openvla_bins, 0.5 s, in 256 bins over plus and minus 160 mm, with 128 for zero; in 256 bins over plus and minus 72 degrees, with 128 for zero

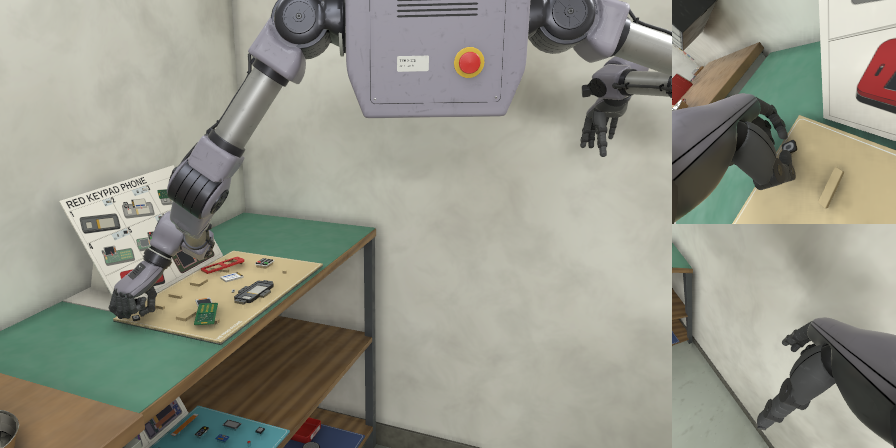R 638 -188 1569, 2 95 30, 6 -30 95, 96, tips 15 -12 123, 26 105 124, 5 106 125, -16 106 122, -40 102 103. L -461 217 1467, 2 95 30, 82 -19 54, 7, tips 15 -31 109, 22 -62 109, 5 -43 74, -11 -40 66, -27 -38 59. Base. Camera 648, -2 -95 -30

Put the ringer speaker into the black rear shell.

128 128 128 128 128 128 255 128 128 128 128 128 128 128 128 128 128 128 128 128 128 128 129 131 129 128 128 128 3 128 124 127 127 132 128 128 128 128 128 128 128 128 128 128 128 128 128
